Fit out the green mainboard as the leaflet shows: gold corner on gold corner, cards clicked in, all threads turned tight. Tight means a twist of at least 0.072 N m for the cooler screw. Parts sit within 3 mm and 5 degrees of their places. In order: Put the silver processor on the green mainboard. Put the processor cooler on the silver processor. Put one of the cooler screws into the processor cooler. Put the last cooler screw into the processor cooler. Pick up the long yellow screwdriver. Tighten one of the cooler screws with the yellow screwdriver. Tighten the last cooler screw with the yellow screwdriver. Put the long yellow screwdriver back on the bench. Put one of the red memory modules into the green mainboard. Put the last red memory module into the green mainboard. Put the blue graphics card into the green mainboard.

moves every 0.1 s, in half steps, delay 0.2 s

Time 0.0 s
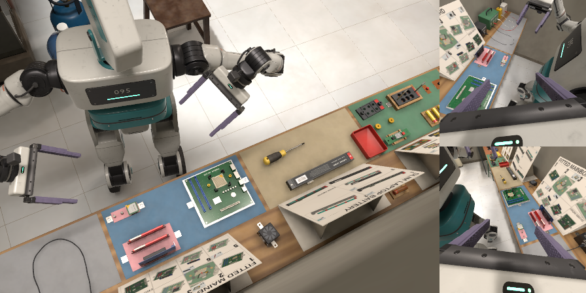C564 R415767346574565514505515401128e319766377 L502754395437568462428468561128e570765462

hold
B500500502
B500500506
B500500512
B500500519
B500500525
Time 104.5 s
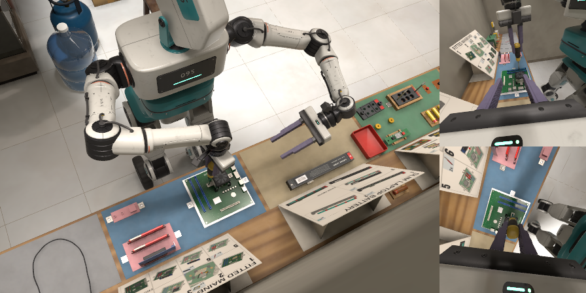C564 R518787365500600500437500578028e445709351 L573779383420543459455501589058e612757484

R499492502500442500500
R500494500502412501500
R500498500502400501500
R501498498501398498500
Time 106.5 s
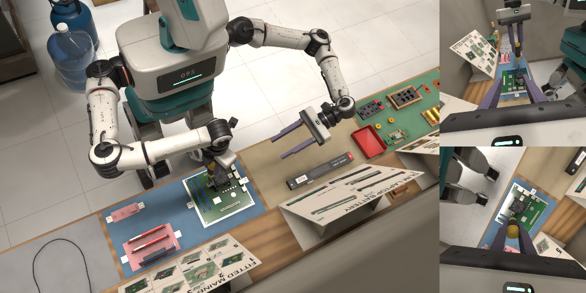C564 R518786365500600499581500441028e446726346 L573779383420543459455500589058e612757484

R500500500500396500500
R500500500499396502500
R500500500499398502500
R500500500500408500500
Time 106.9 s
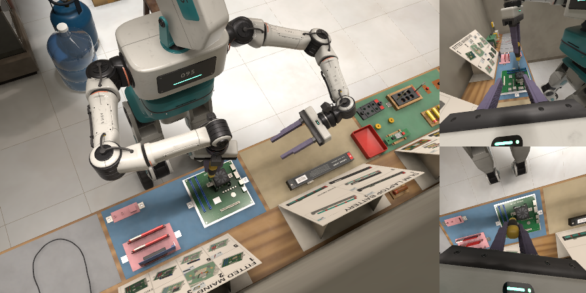C564 R518786365501600500599499516028e446729345 L573779383420543459455500589058e612757484

R500508500500456500500
R500514500500514500500
R500510500500560500500e497494500
R500508500500590500500e499488502
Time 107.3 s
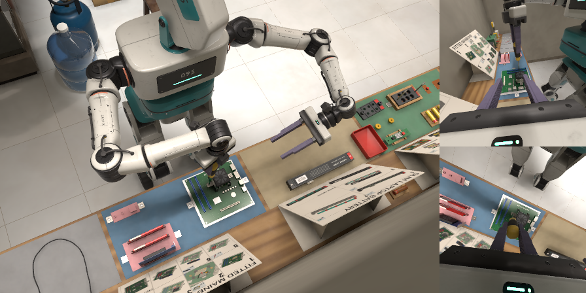C564 R518787365501600500573500568028e446731345 L573779383420543459455500589058e612757484

R500508500500602500500e499488502
R500508500500604500500
R500508500500604500500
R500508500500604500500
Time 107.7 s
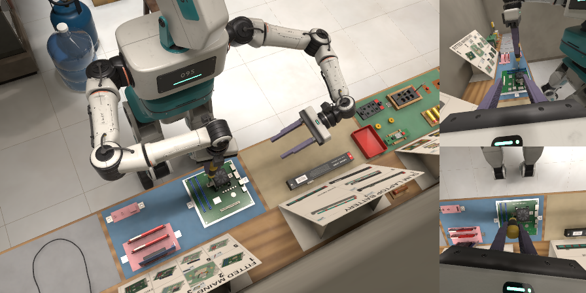C564 R518787365500600499599500516028e446729345 L573779383420543459455501589058e612757484

R500508500501604498500
R500508500501604498500
R499508502500604500500
R499508502500604500500
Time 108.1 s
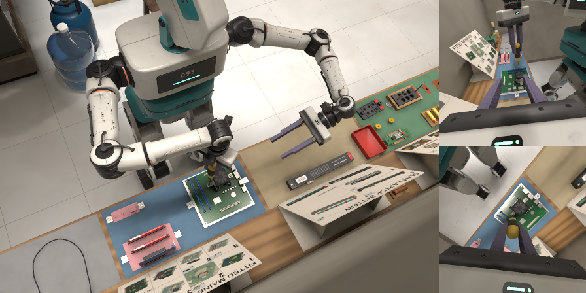C564 R518787365500600499581500441028e446727346 L573779383420543459455501589058e612757484

R500508500500604500500e496488502
R500508500501604498500e496486502
R500508500500604500500e496488502
R500508500500604500500e498488503
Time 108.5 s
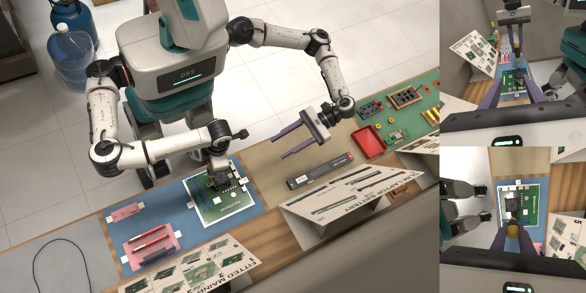C564 R518787365499600499516499401028e446724346 L573779383420543459455501589058e612757484

R500508500500604500500e498488503
R500508500500604500500e496488502
R500510500500604500500e496488502
R500510500500604500500e498486503
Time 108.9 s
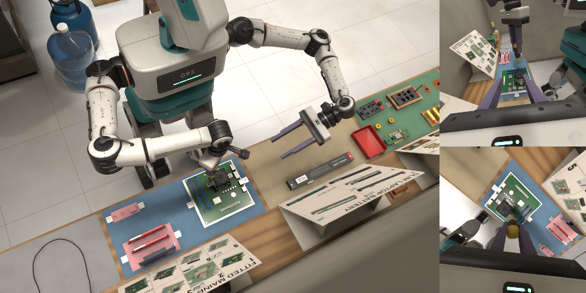C564 R518787365499600500442499419028e445721347 L573779383420543459455500589058e612757484

R500510500500604500500e499486504
R500510500500604500500e497486505
R500510500501604498500e497486505
R500510500500604500500
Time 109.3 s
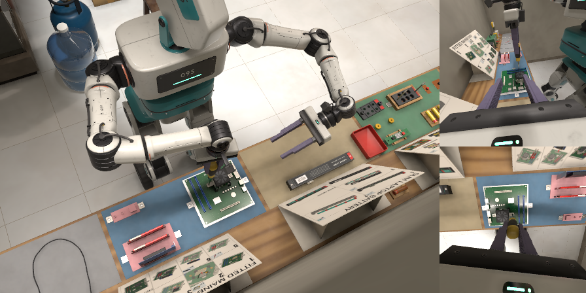C564 R518787365499600500401499484028e445717348 L573779383420543459455501589058e612757484

R502510501500604500500
R500510500500598500500
R500510500501562498500
hold
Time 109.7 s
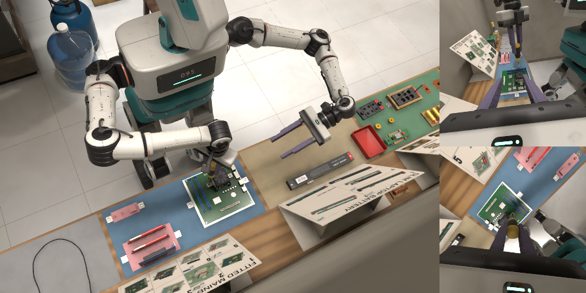C564 R518787365500600500419500558028e445713350 L573779383420543459455501589058e612757484

hold
hold
R500502500502490501500
R500496500502474501500
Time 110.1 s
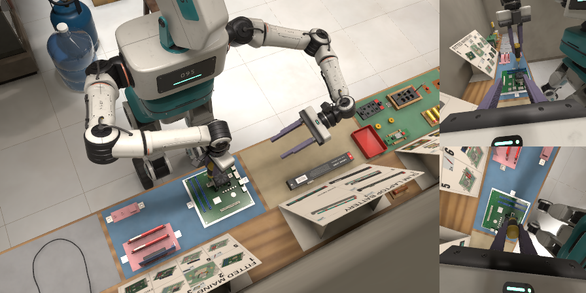C564 R518787365500600500437500578028e444712350 L573779383420543459455501589058e612757484

R499494502500442500500
R499494502501412498500
R500498500500400500500
R501498498500398500500
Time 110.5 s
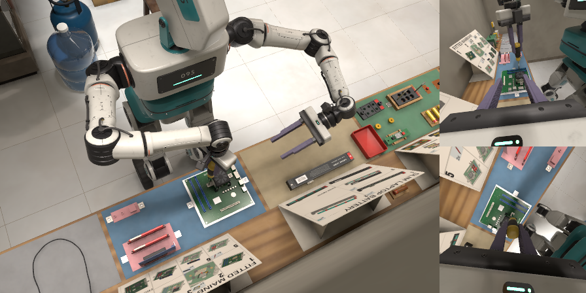C564 R518787365500600500420500560028e444713350 L573779383420543459455500589058e612757484

R502498501500396500500
R500500500500398500500
R498500499500398500500e502512497
R500500500500396500500
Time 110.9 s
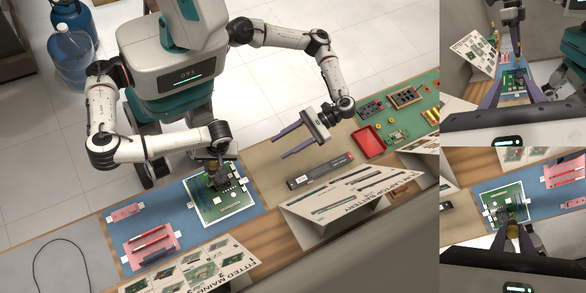C564 R518786365500600501401500487028e445718348 L573779383420543459455500589058e612757484

R500500500500396500500
R500500500500398500500
R500500500500398500500
R500500500500398500500
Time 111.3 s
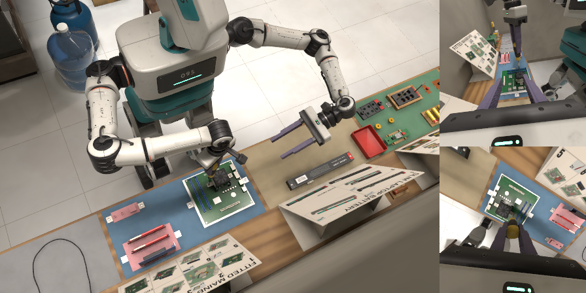C564 R518786365499600500440499420028e445721347 L573779383420543459455500589058e612757484

R500500500502398501500
R500500500500396500500e501508498
R500500500500396500500
R500500500500398500500
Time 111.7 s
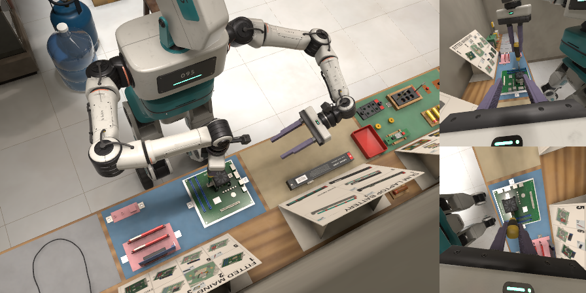C564 R518786365499600500514500401028e446725346 L573779383420543459455500589058e612757484

R500500500502398501500
R500500500500396500500
R502500501500396500500
R500498500500398500500
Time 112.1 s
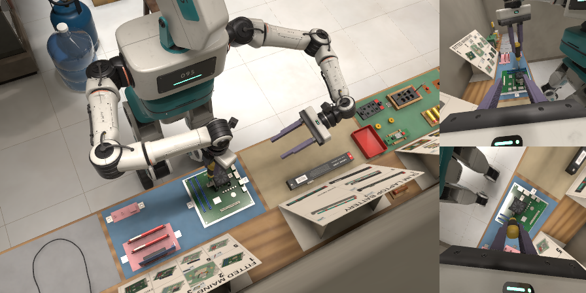C564 R518786365499600499580500440028e446727346 L573779383420543459455500589058e612757484

R500500500500398500500
R500500500500396500500
R500500500500396500500e498504499
R500500500500408500500
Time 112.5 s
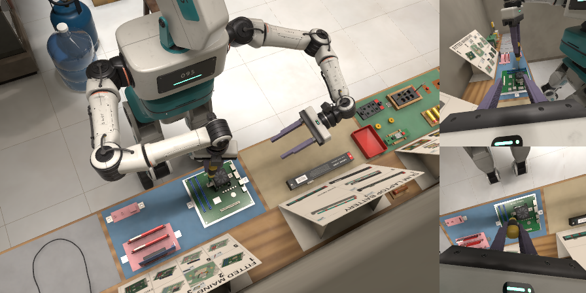C564 R518786365501600499599500515028e446730345 L573779383420543459455500589058e612757484

R500508500500458500500
R500516500500514500500
R502512501500560500500
R500510500500590500500
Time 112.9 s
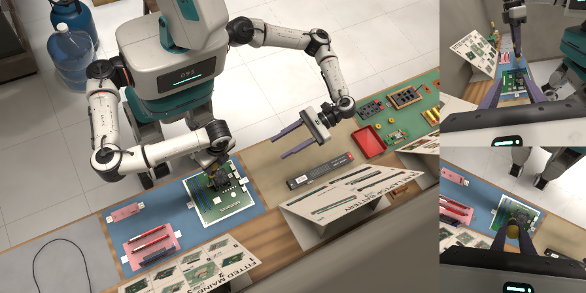C564 R518787365501600500573500568028e446731345 L573779383420543459455501589058e612757484

R500510500500602500500
R500510500500604500500
R500510500500604500500
R500510500501604498500
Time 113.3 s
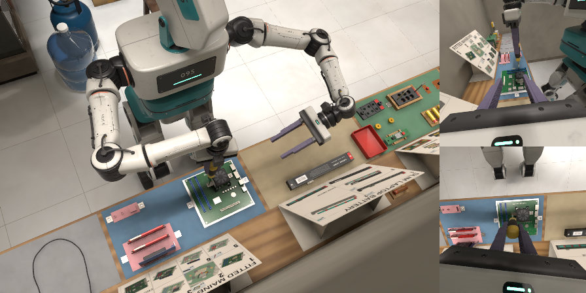C564 R518787365500600499599500516028e446730345 L573779383420543459455501589058e612757484

R500510500501604498500e494488501
R500510500500604500500
R500510500500604500500
R500510500500604500500
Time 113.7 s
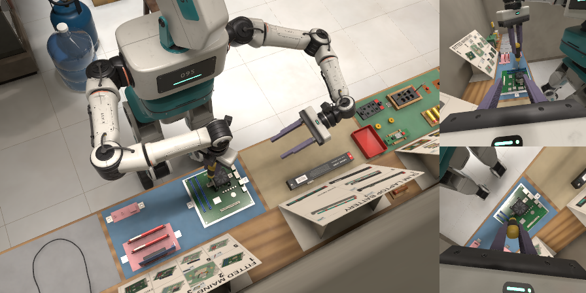C564 R518787365500600499581500441028e446728346 L573779383420543459455501589058e612757484

R499510502501604498500
R499510502501604498500
R500510500500604500500
R500510500502604501500
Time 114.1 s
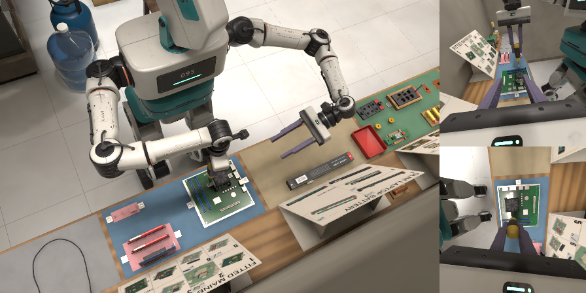C564 R518787365499600499516499401028e446725346 L573779383420543459455501589058e612757484

R500510500501606498500
R499510502501606498500e493484503
R500510500500604500500
R502510501502604501500
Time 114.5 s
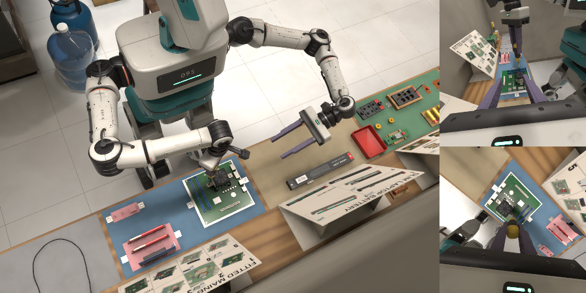C564 R518787365499600500442499419028e446723347 L573779383420543459455501589058e612757484

R500510500502606501500
R499510502501606498500
R499510502501604498500
R500510500500604500500
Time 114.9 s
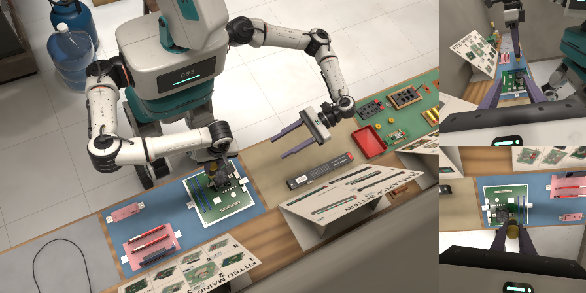C564 R518787365499600500401499484028e445719348 L573779383420543459455501589058e612757484

R502510501502606501500
R500510500502600501500
R500510500501562498500
R499510502501524498500
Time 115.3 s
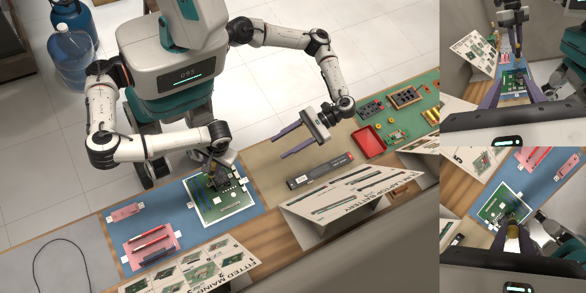C564 R518787365500600500418500558028e445716349 L573779383420543459455501589058e612757484

hold
hold
R500504500502492501500
R500498500502474501500
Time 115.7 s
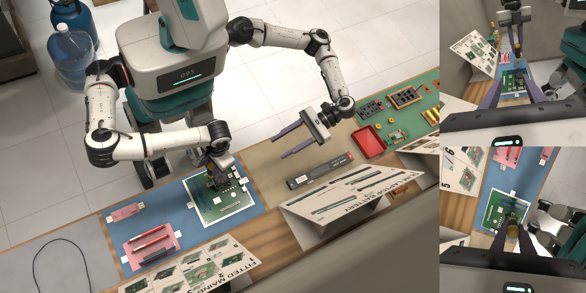C564 R518787365500600500436500577028e444715349 L573779383420543459455501589058e612757484

R500494500500440500500
R499494502500412500500e500508497
R500496500500400500500
R500500500500396500500
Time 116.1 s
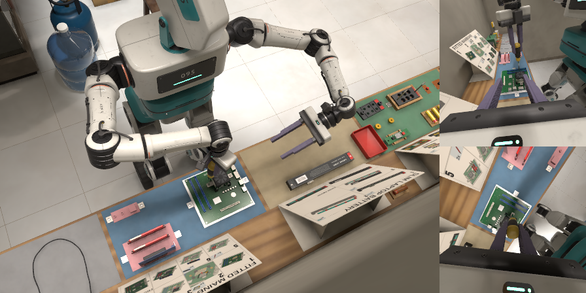C564 R518787365500600500420500560028e445716349 L573779383420543459455500589058e612757484

R500500500500396500500
R500500500500396500500
R501500498500394500500
R500500500502404501500
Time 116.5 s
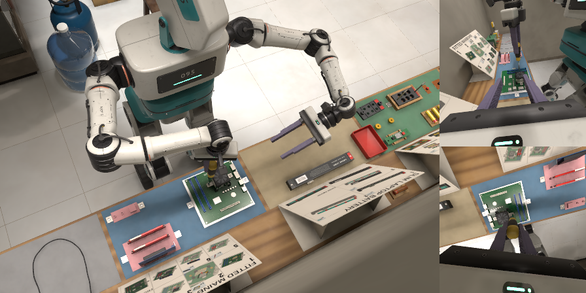C564 R518786365499600500401499486028e445719348 L573779383420543459455500589058e612757484

R500508500500456500500
R500514500500514500500
R499512502501554498500
R500510500501576498500
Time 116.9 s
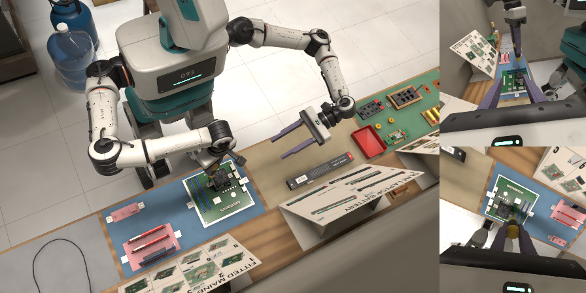C564 R518787365499600500427499432028e446722347 L573779383420543459455500589058e612757484

R500510500503588500500e498486503
R502510501502590501500
R502510501500590500500
R499510502501592498500
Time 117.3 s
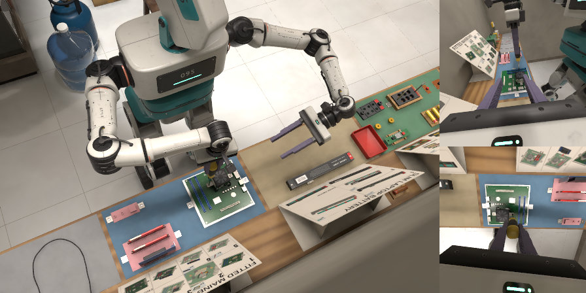C564 R518787365500600500403500475028e445720347 L573779383420543459455501589058e612757484

R500510500501592498500
R500510500503586500500
R502510501502554501500
R502510501502522501500
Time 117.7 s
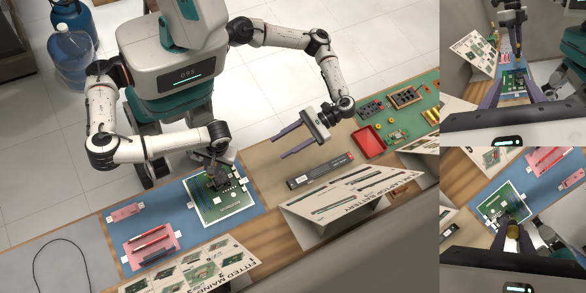C564 R518787365500600500408500540028e445717348 L573779383420543459455501589058e612757484

hold
hold
R499504502501492498500
R499498502501476498500
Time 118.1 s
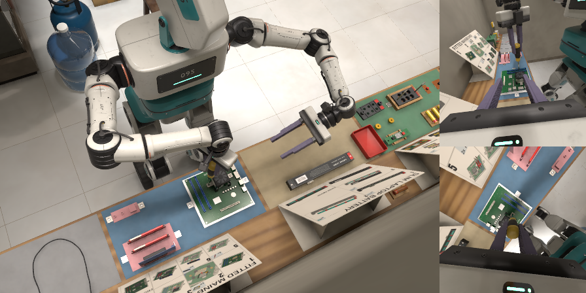C564 R518787365500600500420500559028e445716349 L573779383420543459455501589058e612757484

R500494500503444500500
R500494500503416500500
R500498500500404500500
R500500500500400500500
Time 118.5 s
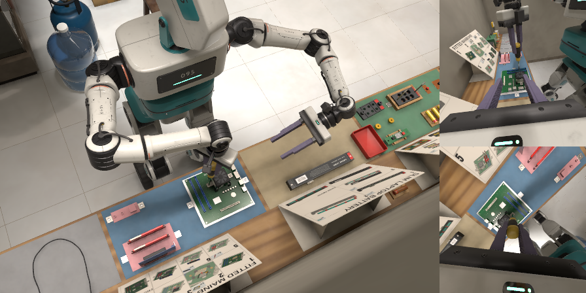C564 R518787365500600501408500540028e445717348 L573779383420543459455500589058e612757484

R500500500500400500500
R500500500500400500500
R500500500500400500500e501508498
R500498500500400500500
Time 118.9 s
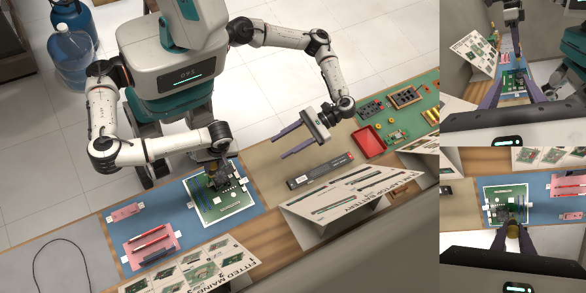C564 R518787365499600501406499466028e445721347 L573779383420543459455500589058e612757484

R500498500501400498500
R500500500501400498500
R500500500500400500500
R500500500500400500500
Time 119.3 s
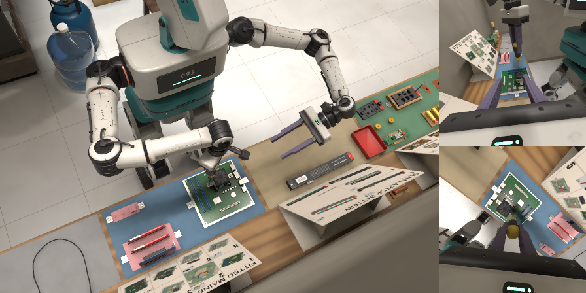C564 R518786365499600500456500410028e446724346 L573779383420543459455500589058e612757484

R500500500500400500500
R500500500500400500500
R500500500500400500500
R500500500500400500500e498504499
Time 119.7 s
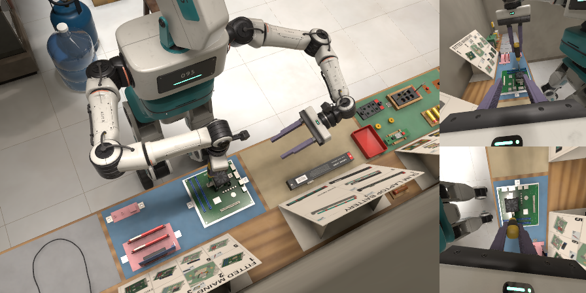C564 R518786365499600500531500405028e446727346 L573779383420543459455500589058e612757484

R500500500500400500500
R500494500500408500500
R500472500500442500500
R502448501501478498500
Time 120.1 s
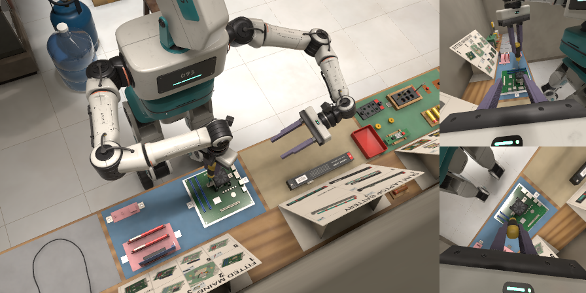C564 R518786365500600499588500453028e446729345 L573779383420543459455501589058e612757484

R514452505503488492500
R529468508507484483500
R540486509508478479500
R547496509509476477500
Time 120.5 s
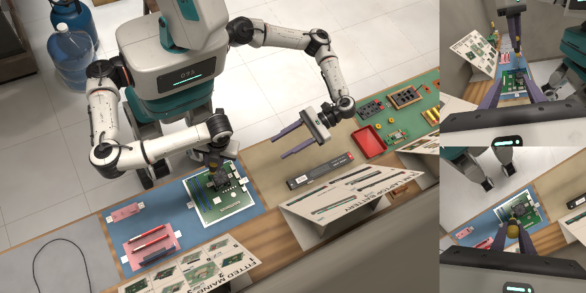C564 R519778365503600501598497481028e446726346 L573779383420543459455501589058e612757484

R552500513509476474500
R552502513507476473500
R550504513504478473500
R548506512504478473500
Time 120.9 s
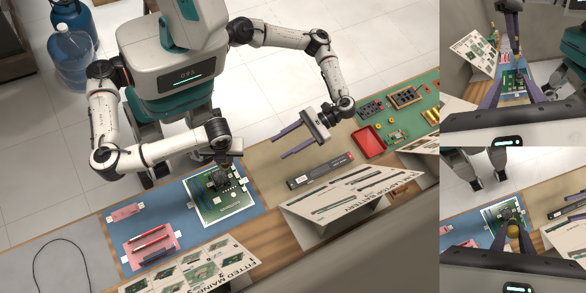C564 R529776368519598509598481497028e446731345 L573779383420543459455500589058e612757484

R549506511504478473500
R549508511503478472500
R550508513501478471500
R547508514501478471500
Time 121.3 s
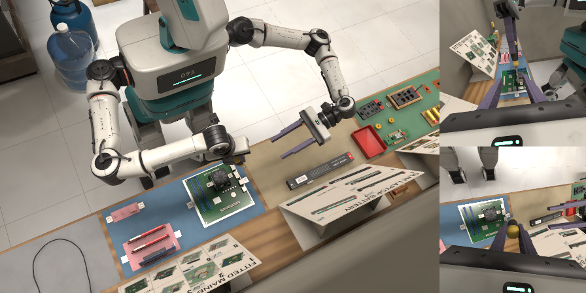C564 R540778371536591518591461513028e445738344 L573779383420543459455500589058e612757484

R548508512501480471500
R546508511499482470500 L497502498
R536508511497484476500 L483510490
R524508507498490482500 L466518483
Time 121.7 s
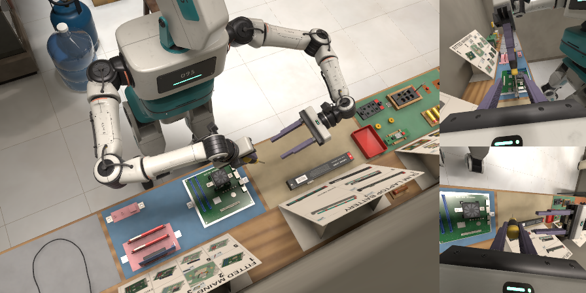C564 R551780373552582526577442527028e445747344 L573779383420543459455500589058e612757484

R512504504500496490500 L458522480
L458524480
L461522482
R500500500 L469516485
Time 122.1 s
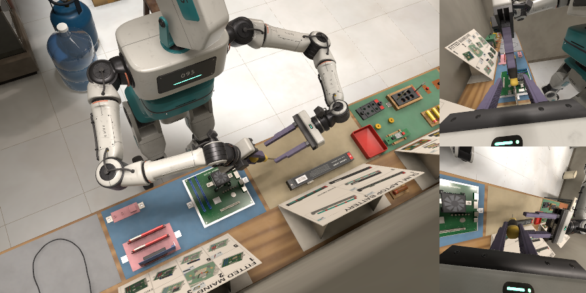C564 R557781375560574530566433534028e445753345 L566783380420543459455500589058e612759482

L481508492
R500500500500498500500 L495502497
hold
L500500500500500500463
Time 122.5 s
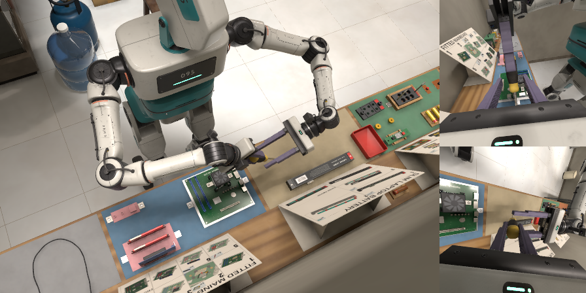C564 R557781375560574530566433534028e445753345 L560786376420543459455500589058e611762479

L500500500
hold
hold
hold
hold
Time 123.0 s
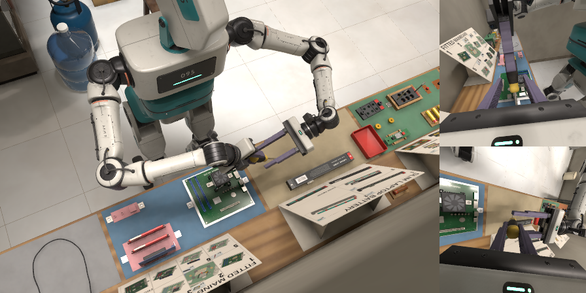C564 R557781375560574530565433535028e445753345 L560786376420543459455500589047e611762479

hold
hold
L500500500500500500500
hold
hold
R500500500500500500526
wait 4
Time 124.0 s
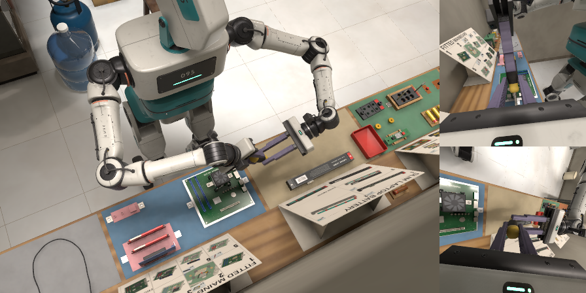C564 R557781375560574530566433535028e445753345 L560786376420543459455500589031e611762479

hold
R500500500
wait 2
R483480493
R467460484
R458448480
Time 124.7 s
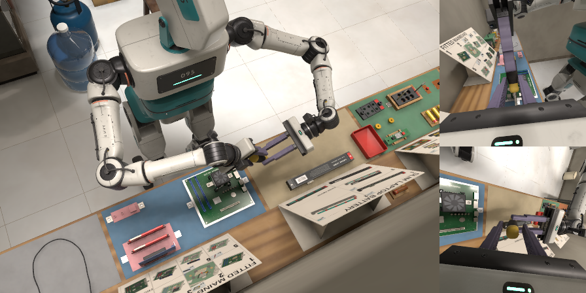C564 R557781375560574530566433534054e445753345 L560786376420543459455500589031e611762479

R455448477500502503500 L503502502501500498500
R456460476499508512500 L518514513506500492500
R455480473498516520500 L535530527510500483500
R453494469494522525500 L547544541513498475500
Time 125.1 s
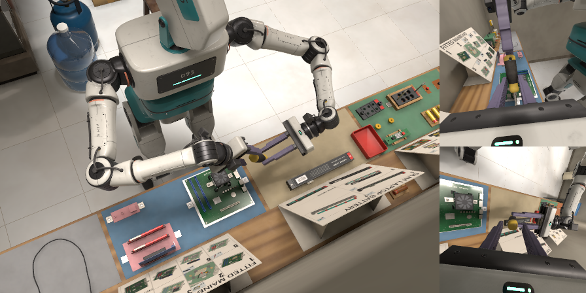C564 R548771371560574529566433534054e438748343 L560787377420544459455500589031e611762479

R449502468493524527500 L552554547517498470500
R447508467491526526500 L554560548518500468500
R448510463490526525497e484462501 L555564547519500467500
R446512462488528523500 L555568544517498466500
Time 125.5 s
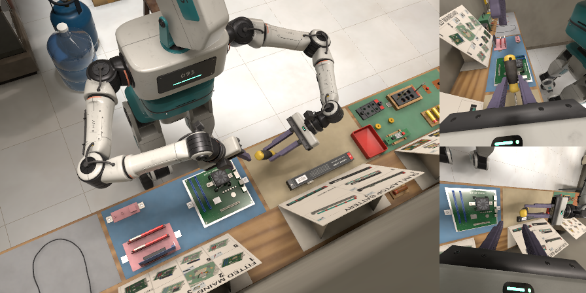C564 R538768364550585518581447525054e435739343 L569796385430561463454499589031e612758484

R445514463485528521494 L550570541516498467500
R444516462484530518500 L543576536518498468500
R443518459486530517490 L538578532518498468500
R440520457486532512500 L528574523515498469500
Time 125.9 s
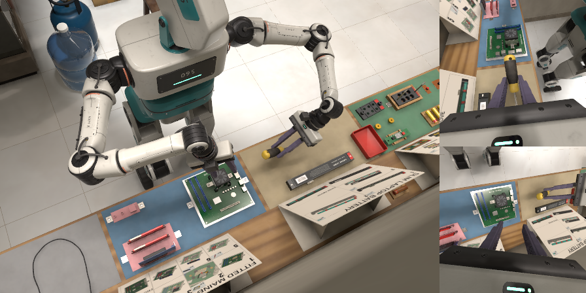C564 R526771356536593500593464510054e431732343 L581811395448581472453500588031e612755488

R435522456487534508496 L518568513513498475500
R429528452491534506500 L508554506508500486500e500508486
R424534448496536502495 L503538502
R418540449500538500500 L500518500
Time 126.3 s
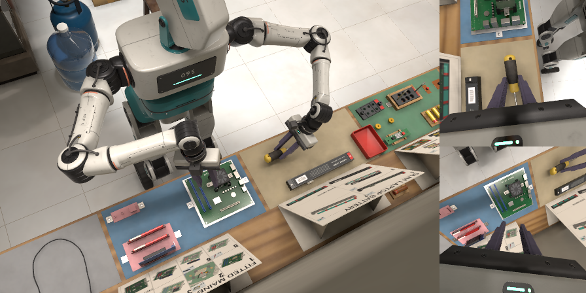C564 R512776346525595482596473489040e424730343 L588827400467593482451499587031e611757486

R418542449503536500495
R422546451506536499500 L500502500
R425550456510536503496
R430550460513534507500e461514514
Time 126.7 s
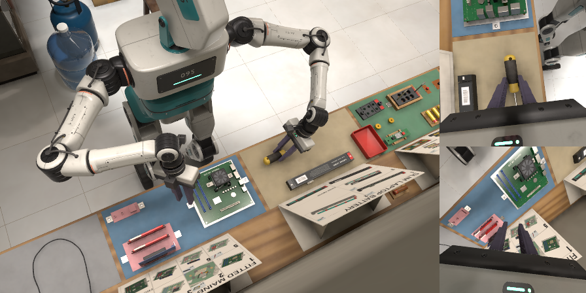C564 R495784335519595476589473463030e409735346 L588832400469594483451500587031e611758486

R435550463512532511497e476506510
R439552469511532515500e493512503
R445552470510532517500e504518498
R453552473506532519500e515514493
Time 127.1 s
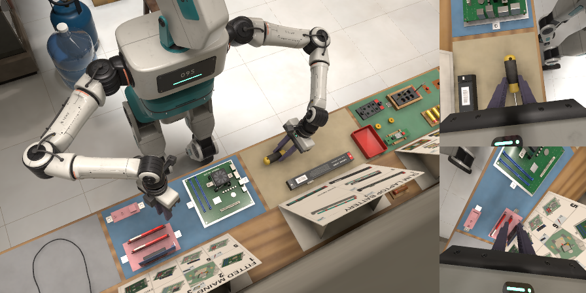C564 R479795326509598480577481439023e399739349 L588832400469594483451500587031e611757486

R456554479504530522500e521510491
R464554482498530523500
R469554485496528522500
R480548490494522518500
